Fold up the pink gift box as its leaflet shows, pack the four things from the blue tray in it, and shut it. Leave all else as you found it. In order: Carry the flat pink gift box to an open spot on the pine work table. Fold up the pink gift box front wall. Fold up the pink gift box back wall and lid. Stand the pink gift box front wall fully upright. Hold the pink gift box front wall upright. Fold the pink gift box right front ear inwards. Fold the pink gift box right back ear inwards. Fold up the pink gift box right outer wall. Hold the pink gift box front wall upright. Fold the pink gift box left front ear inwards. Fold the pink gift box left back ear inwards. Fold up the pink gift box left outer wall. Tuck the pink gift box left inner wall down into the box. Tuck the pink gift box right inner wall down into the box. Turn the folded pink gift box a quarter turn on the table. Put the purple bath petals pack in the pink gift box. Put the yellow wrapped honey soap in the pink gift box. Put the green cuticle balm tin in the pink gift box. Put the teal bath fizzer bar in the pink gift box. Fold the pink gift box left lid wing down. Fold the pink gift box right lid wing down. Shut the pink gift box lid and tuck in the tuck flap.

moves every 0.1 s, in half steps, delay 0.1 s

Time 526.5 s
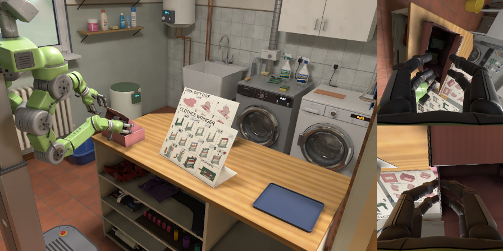C525 R419697645558540571423499564001t518491645i518507645m482508645r482492645e355673529 L381670650534581547539442572032t518524646i518476646m482476646r482524646e297661612

Rt500499499i500502499m500501499r500498499 L552518516503532513500
Rt500494500i500507500m500506500r500493500 L517532498503516505500
Rt500488501i500513502m500513501r500488501 L498526491
R493494494t500494501i500506502m500507501r500494501
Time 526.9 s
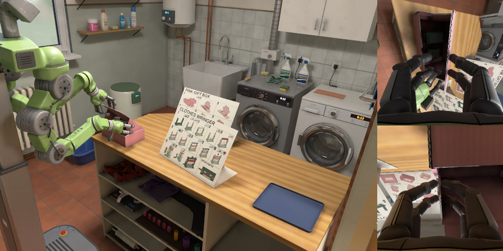C525 R419698646558541571423498564014t518484645i518514645m482515645r482486645e355673530 L388674651535583543553444563033t518525646i518476646m482476646r482525647e301662613

R479484477t500493501i500508502m500508501r500492501
R465474457i500505501e491492451 Lt500499500
R453464436498502500500t500495501i500506501m500505501r500494501
R457460420492506500500t500499500i500503500m500502500r500497500
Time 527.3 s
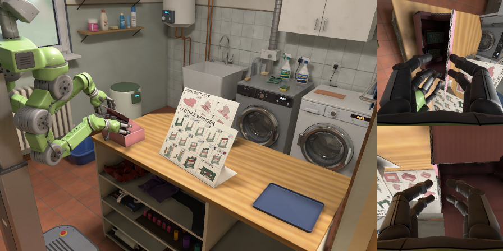C525 R414694640558541571423498564027t518478646i518521647m482521646r482479646e354672524 L388674651536583543553444563033t518525647i518476646m482476646r482525647e301663613

R501466412475520502500m500501500 Lt500498500r500498500
R554482416457534507500t500502500i500499500m500498500r500502500 L497502497r500499500
R592500455456526521500t500504499i500493498m500494498r500506498 L490514491498500502500
R605512505466506533500t500501500i500498500m500499500r500501500 L484528482r500499500
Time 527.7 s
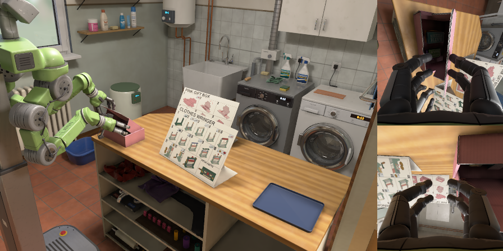C525 R421690622564559549434510574026t518479646i518521646m482521646r482479646e351666522 L387675650536583543553444564033t518525647i518476646m482476646r482525647e300663613

R604520556484484545500t500502499i500496499m500496499r500504499 L477544474495500503500
R595524587499470551500t500510497i500486495m500486496r500514496 L474554471495500505500
R590526600506466555500t500503501i500498501m500497501r500503501 L474560470495500505500
R588526602508464553500t500501502i500500502m500499502r500501502 L478564472495500505500
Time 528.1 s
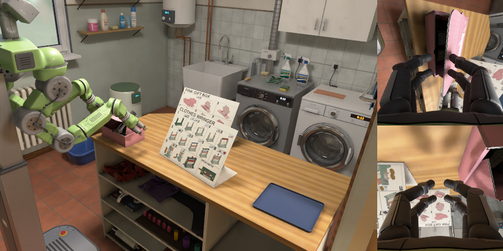C525 R441696638531579553422489562010t518486645i518512644m482512644r482488644e367666553 L382686644533585541554447565033t518525647i518476646m482476646r482525647e293666611

R579524594509468549500t500498501i500502501m500502501r500498501 L483560478495500505500
R571524586508470545500t500509496i500487495m500487495r500513495 L486558482495500505500r500498499
R543522580503476542500t500504500i500498500m500498500r500502500 L487556487495500503500
R505522579494484536500t500507498i500491497m500490497r500510497 L488558489495500503500
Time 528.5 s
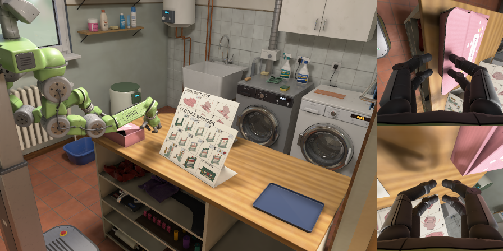C525 R454702656491580559419460543002t518489644i518508644m482508644r482492644e397656574 L380698641531587538556451567032t518524647i518476646m482476646r482525646e288669611

R464524576486492527500t500497502i500504503m500504503r500496503 L490556491495500503500
R437526568481498520500t500499501i500503502m500503502r500497502 L493544496495500503500r500498500
R424522565480500518500t500505498i500493497m500492497r500508497 L498534502t500501500
R419518566480502516500t500500501i500500501m500500501r500500501 L499530504t500501500
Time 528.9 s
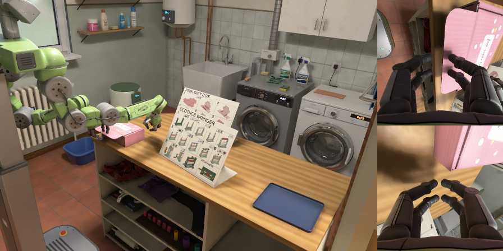C525 R444707671475584548425451545002t518490645i518508645m482508645r482492645e403649587 L379708640529589536557454568032t518524647i518476646m482476646r482525646e286671610

R417512569482502514500t500502502i500499502m500498502r500502502 L501532504
R415510569485500513500t500501502i500500503m500499502r500501502 L503534507
R422504564487500511500t500504500i500497500m500496500r500504500 L504530509
R432500554488500509500t500504498i500494497m500493497r500506497 L504526509
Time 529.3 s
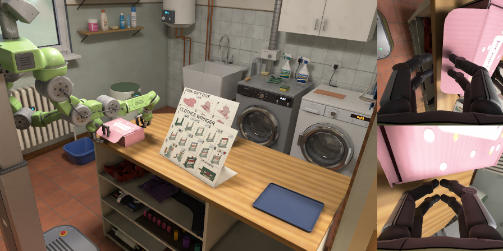C525 R428709683468586539430450551000t518492647i518507647m482507647r482493647e402645597 L380712641530589536556454568033t518525647i518476646m482476646r482524646e286672610

R453498536492500506500t500516492i500477487m500476487r500524487 L498516500502500498500r500500501
R478498516t500520489i500472483m500471482r500529482 L490500490505500497500r500501500
Rt500512494i500483491m500481490r500519490e498542500 L484488480506500493500
Rt500504498i500494497m500492496r500508496e498544498 L481482477508500494500r500501500
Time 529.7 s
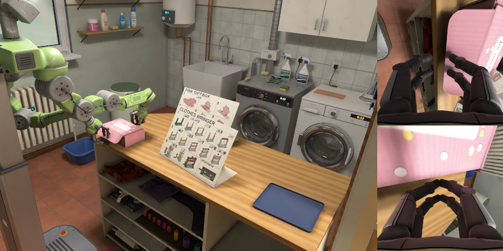C525 R421709689464586535432450553000t518494646i518504645m482505646r482495646e400641604 L378713640532587539555450567032t518524647i518476646m482476646r482524646e283673610

R498498498500500500500t500500499i500498499m500497498r500503498 L479488475508500494500
Ri500498499 L481496477507500495500
R498498500 L482506480505500495500
Rr500504498 L486516482505500495500
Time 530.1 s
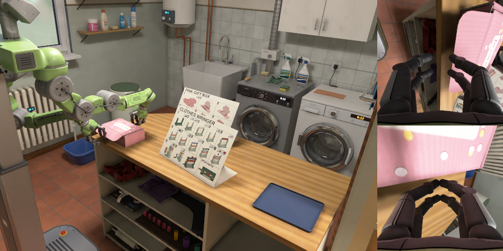C525 R421709689464587535432450554000t518492646i518505646m482506646r482494646e400640604 L375712636535584543553445564032t518524647i518476646m482476646r482524646e278673610

Rm500496498 L491516486
L494510492
L497502497
hold
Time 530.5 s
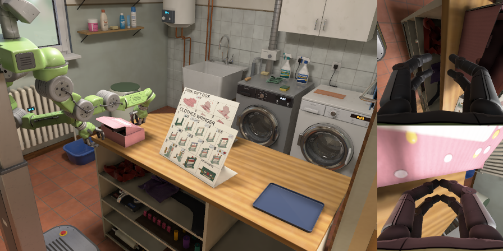C525 R421709689464587535432450554000t518492646i518505646m482506646r482494646e400640604 L373715634536582544552443563032t518524647i518476646m482476646r482524646e275673611

Rr500503498
hold
Rr500503499
L500500500
hold
L500500498
hold
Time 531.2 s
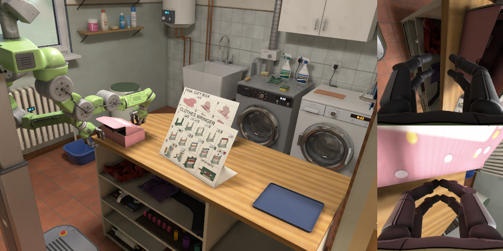C525 R421709689464587535432450554000t518492646i518505646m482506646r482493646e400640604 L374715634536582544552443563032t518524647i518476646m482476646r482524646e275673611

hold
R495498495 L500474502
R490498491i500497499e492516490 L501448506
R488498489e491524488 L501432506
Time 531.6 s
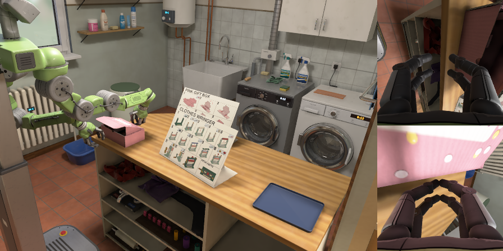C525 R420709689464587535432450554000t518492646i518505646m482506646r482493646e399642603 L374712634536582544552443563032t518524647i518476646m482476646r482524646e275672611

R489498487500502500500 L503434507
L506446510500502498500
L508462512
L509480514502500500500
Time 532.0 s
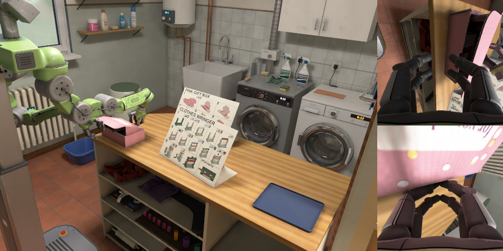C525 R419709687465586536432450554000t518492646i518505646m482506646r482493646e398644601 L375700636537582544553443563032t518524647i518476646m482476646r482524646e278670611

Rt500503500 L511494513
L510504510
Rt500508497i500489495m500489495r500512495 L506506510
R497500497t501520489i500473483m500473483r500528483 L506508510498500502500r500504501
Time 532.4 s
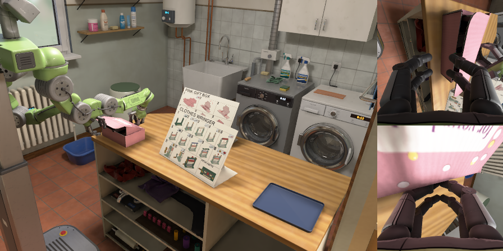C525 R419709688465586536432450554000t518493647i518506646m482506646r482493646e398644602 L377698639537582544553442562032t518524647i518476646m482476646r482520646e280670610

Rt501530480i500461469m500460469r500540469 L508508510r500506501
Rt501530479i500461468m500459467r500540467 L509510512r500508502
Rr500540468 L511514515r500510502
Rm500460468 L514518518498498502500r500511502
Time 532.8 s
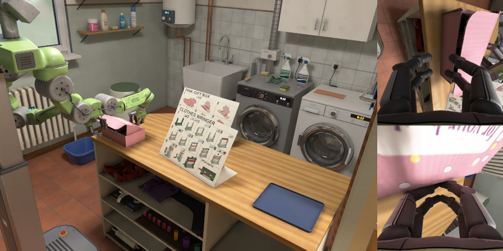C525 R419709688465586536432450554000t518494645i518503645m482504645r482495645e398644602 L378700641537582543553443563032t518524647i518476646m482476646r482518645e281671610

Rt500529480i500461469 L516518520497498503500r500512503
Rm500459468r500541468 L519518523497500503500r500513503
L521516525497500503500
L521516525495498503500r500509501
